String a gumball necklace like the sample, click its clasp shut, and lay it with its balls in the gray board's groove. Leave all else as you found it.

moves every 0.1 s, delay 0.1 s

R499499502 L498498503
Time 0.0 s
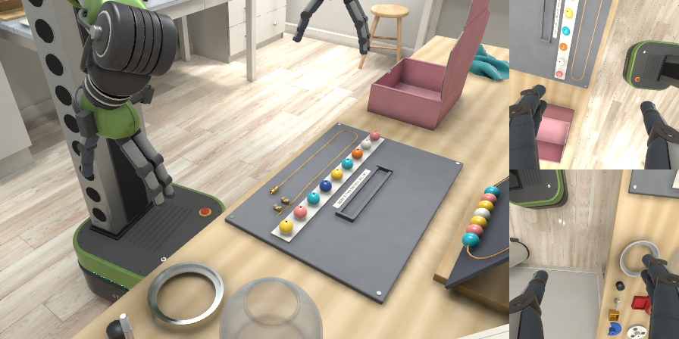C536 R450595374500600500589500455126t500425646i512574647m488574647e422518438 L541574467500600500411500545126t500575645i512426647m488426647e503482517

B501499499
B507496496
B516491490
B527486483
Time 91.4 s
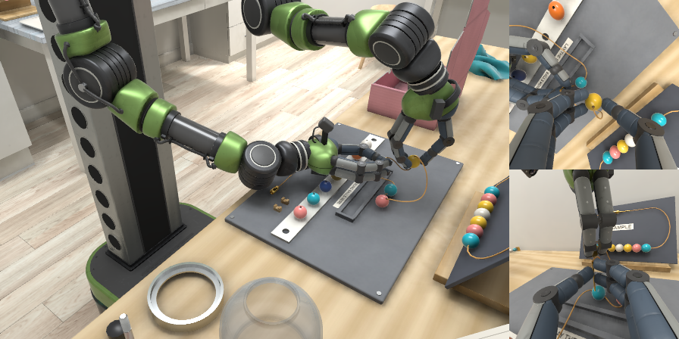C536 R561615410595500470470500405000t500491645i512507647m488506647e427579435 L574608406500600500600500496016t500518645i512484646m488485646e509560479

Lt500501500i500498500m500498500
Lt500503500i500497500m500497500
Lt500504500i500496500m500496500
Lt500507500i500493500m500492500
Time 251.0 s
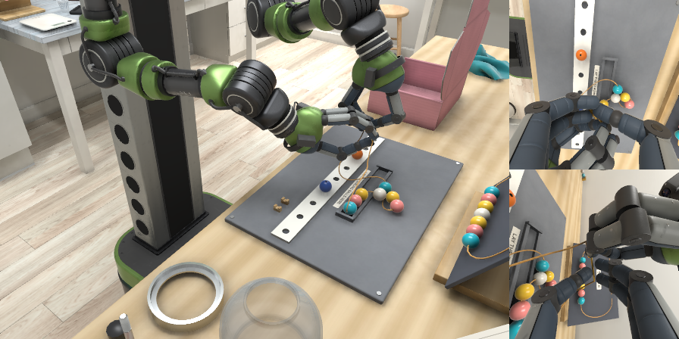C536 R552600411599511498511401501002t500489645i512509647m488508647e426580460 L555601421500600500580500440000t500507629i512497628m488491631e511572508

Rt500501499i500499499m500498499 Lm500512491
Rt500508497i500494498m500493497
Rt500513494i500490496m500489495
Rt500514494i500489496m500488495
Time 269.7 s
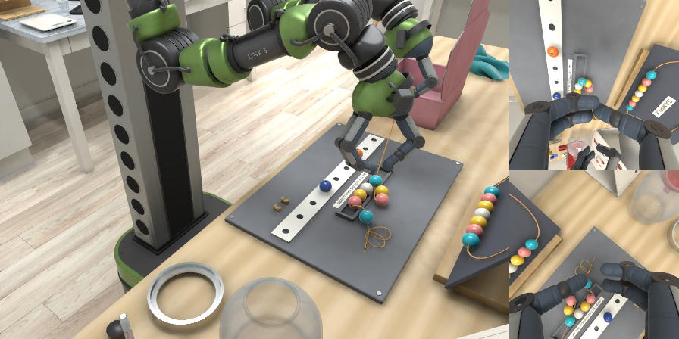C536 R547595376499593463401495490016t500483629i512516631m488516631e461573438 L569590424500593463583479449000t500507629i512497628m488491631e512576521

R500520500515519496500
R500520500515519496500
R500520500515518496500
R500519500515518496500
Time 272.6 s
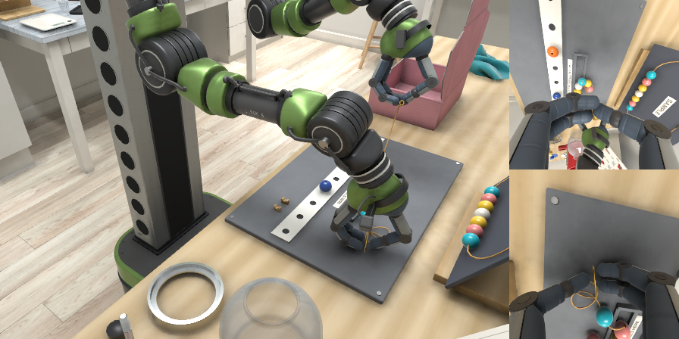C536 R547630372500600500406500535009t500486630i512513630m488512630e462571432 L569590424500593463583479449000t500507629i512497628m488491631e512576521

R499503501
R499503501
R499503501
R499499501
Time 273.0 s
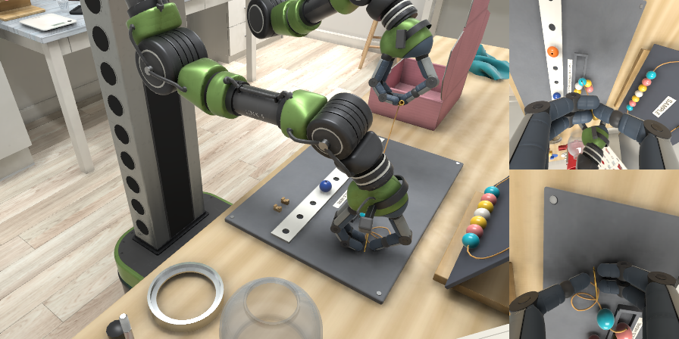C536 R547631372500600500407500536009t500487629i512513630m488512630e462571432 L569590424500593463583479449000t500507629i512497628m488491631e512576521

hold
hold
hold
hold
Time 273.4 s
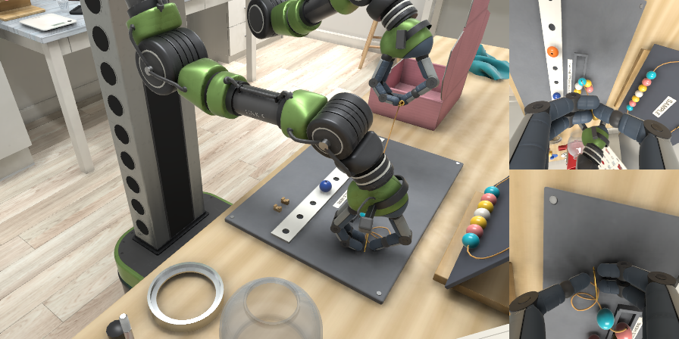C536 R547631372500600500407500536009t500487629i512513630m488512630e462571432 L569590424500593463583479449000t500507629i512497628m488491631e512576521

hold
hold
Rt500505500i500495500m500495500
hold
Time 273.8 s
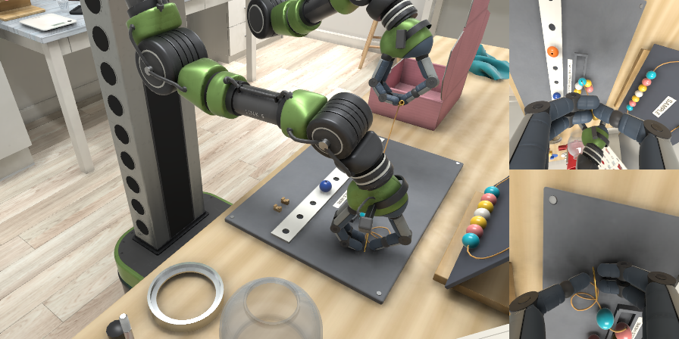C536 R547631372500600500407500536009t500487630i512513630m488512630e462571432 L569590424500593463583479449000t500507629i512497628m488491631e512576521

Rt500505500m500495500
Rt500505500i500495500m500495500
R499500501t500502500i500498500m500499500
Rt500502498m500498499
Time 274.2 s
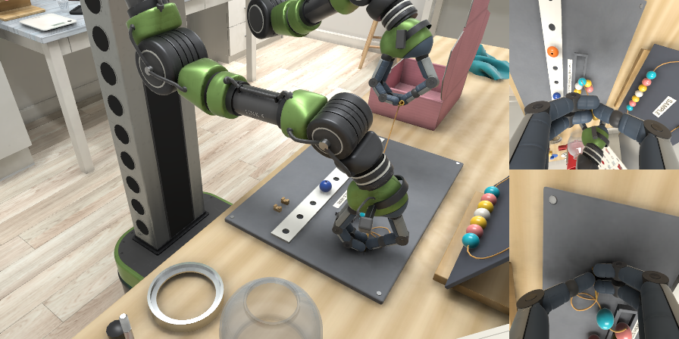C536 R547631372500600500407500536000t500493629i512507630m488506631e462571432 L569590424500593463583479449000t500507629i512497628m488491631e512576521

Rt500503498i500498499m500497499
hold
hold
hold
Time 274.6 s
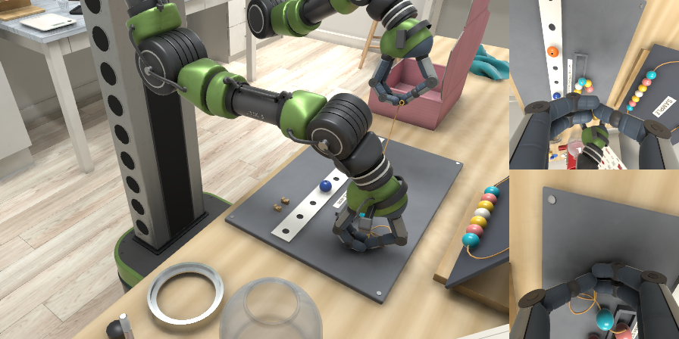C536 R547631372500600500407500536000t500495628i512506630m488505631e462571432 L569590424500593463583479449000t500507629i512497628m488491631e512576521

Ri500498499
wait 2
R500497501
R498495499
R495493496
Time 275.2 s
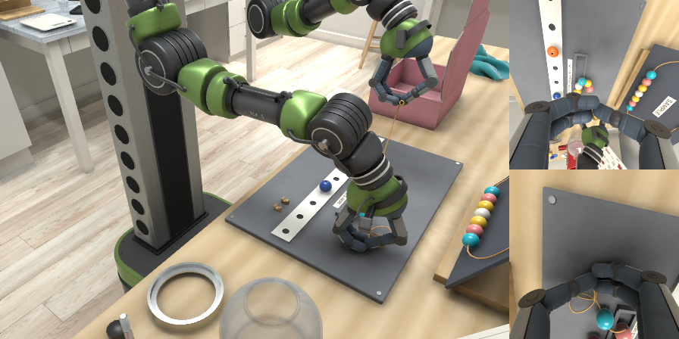C536 R547631372500600500407500536000t500495628i512506630m488505631e462571432 L569590424500593463583479449000t500507629i512497628m488491631e512576521

R490494491
R486496486
R483499484
R483502484
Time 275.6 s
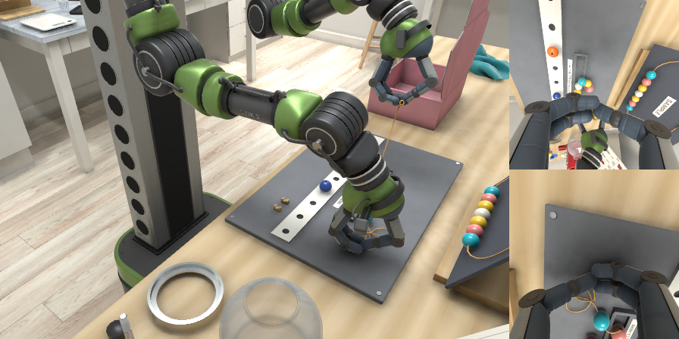C536 R544629369500600500407500536000t500495628i512506630m488505631e461571431 L569590424500593463583479449000t500507629i512497628m488491631e512576521

R486503487
R490504491
R495503495
hold
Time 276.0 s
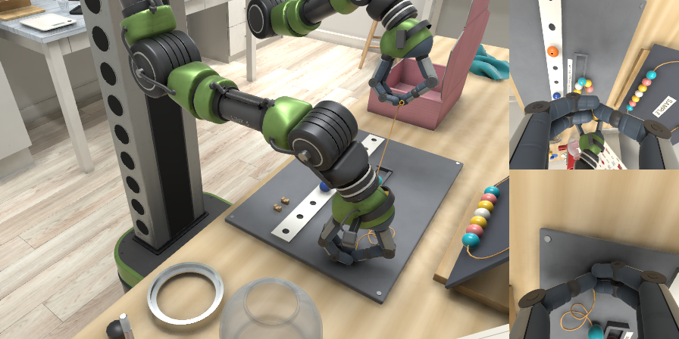C536 R539631364500600500407500536000t500495628i512506630m488505631e460571430 L569590424500593463583479449000t500507629i512497628m488491631e512576521

R499500500
hold
hold
hold
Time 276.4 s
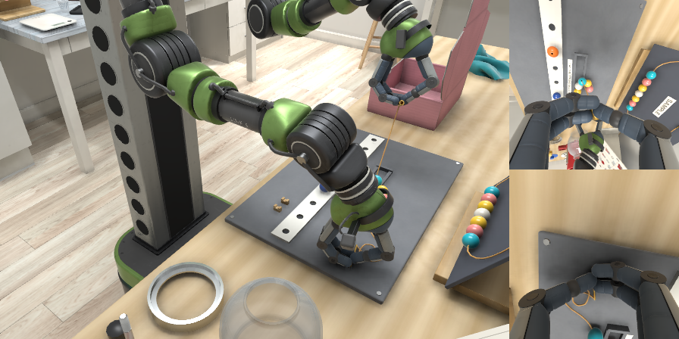C536 R539631364500600500407500536000t500495628i512506630m488505631e459571430 L569590424500593463583479449000t500507629i512497628m488491631e512576521

hold
R498496502
R496493504
R490491507
R483491509
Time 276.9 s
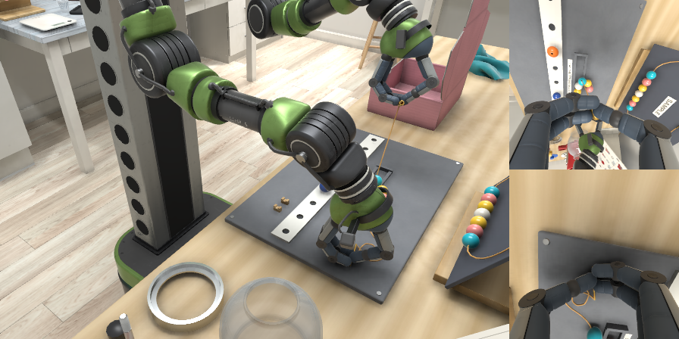C536 R539630364500600500407500536000t500495628i512506630m488505631e459571430 L569590424500593463583479449000t500507629i512497628m488491631e512576521

R478494512
R475499513
R477503512
R481506509
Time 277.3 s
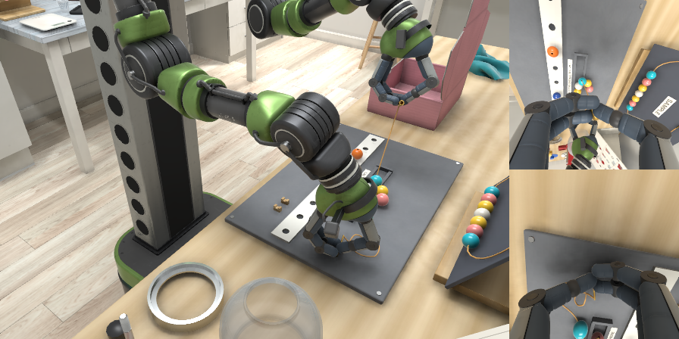C536 R533628368500600500407500536000t500495628i512506630m488505631e454574434 L569590424500593463583479449000t500507629i512497628m488491631e512576521

R487506506
R492505503
R496503502
hold
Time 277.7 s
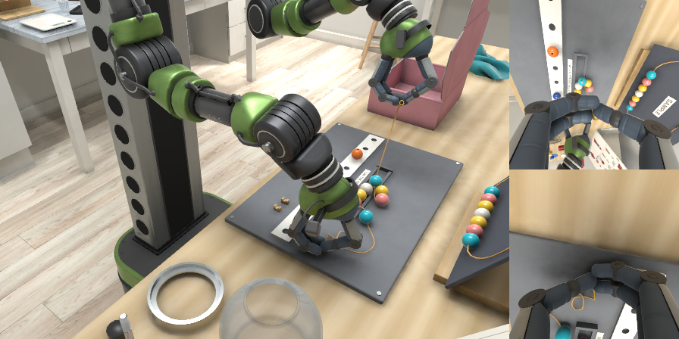C536 R528630370500600500407500536000t500495628i512506630m488505631e450576438 L569590424500593463583479449000t500507629i512497628m488491631e512576521

hold
hold
Rm500498499
Rt500501500i500499500m500499500
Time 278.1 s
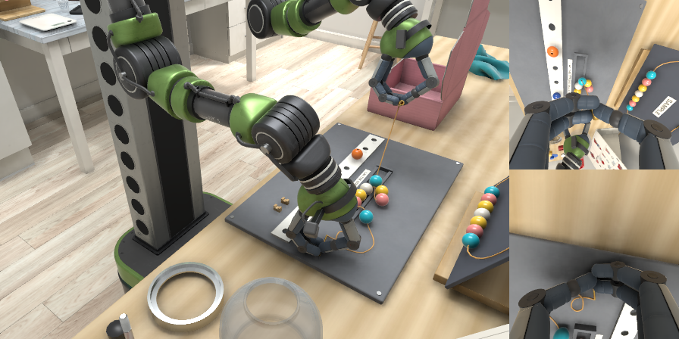C536 R527631370500600500407500536000t500495628i512506630m488505631e450576438 L569590424500593463583479449000t500507629i512497628m488491631e512576521

Rt500499500i500501500m500501500
Rt500498500i500502500m500502500
Rt500496500i500504500m500505500
Rt500492500i500507500m500508500
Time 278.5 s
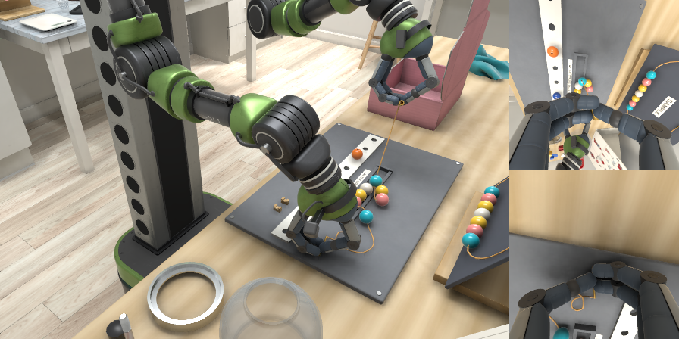C536 R527631370500600500407500536000t500494629i512507630m488506631e450576438 L569590424500593463583479449000t500507629i512497628m488491631e512576521

Rt500493501
Rt500495501
hold
Ri500501500
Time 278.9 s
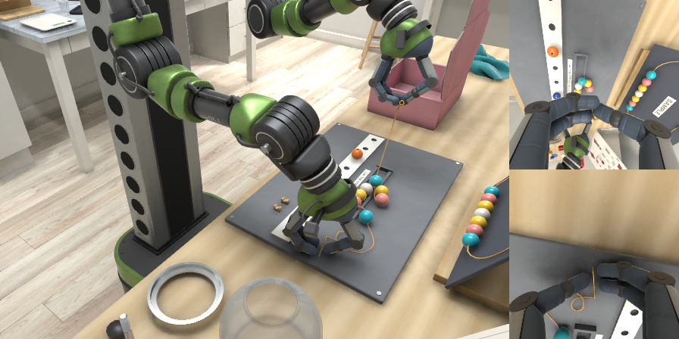C536 R527631370500600500407500536010t500486629i512513630m488513631e450576438 L569590424500593463583479449000t500507629i512497628m488491631e512576521

Rt500499500
hold
R500498501
R501496504
R502495508
R503496512
R504498514
